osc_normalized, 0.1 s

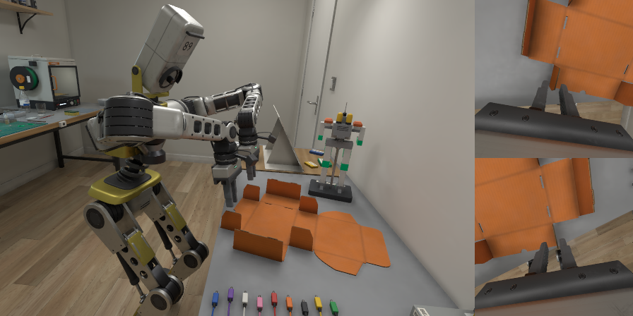R 400 -123 104, 18 0 -98, 1 -100 0, 23. L 397 94 104, 17 0 -98, 1 -100 0, 23. Base. Camera 637 -805 488, -30 90 -33, 94 34 6

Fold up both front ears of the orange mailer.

[0.007, -0.005, -0.005, -0.002, -0.164, -0.002, 0.31, 0.013, 0.005, -0.004, -0.001, -0.148, -0.012, 0.31, 0.000, 0.000, 0.000]
